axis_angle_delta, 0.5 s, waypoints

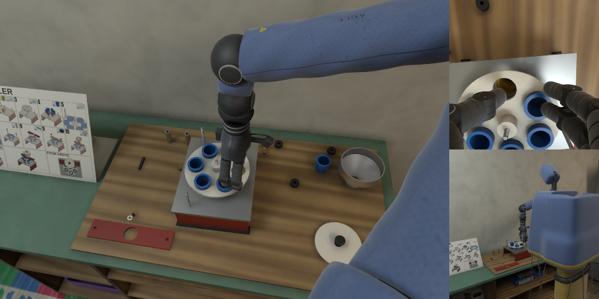R 622 -199 189, 0 0 -100, -97 25 0, 47, tips 0 -35 177, 15 34 178, -15 34 178. Camera 141 -215 907, 61 6 -79, 4 -100 -4

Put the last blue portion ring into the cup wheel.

position: 7.7 -16.3 -4.6; rotation: -0.01 0.01 -1.00 22.6; gripper: 4.8; thumb: 0.0 0.0 0.0; index: 0.0 0.1 0.0; middle: 0.0 0.0 0.0
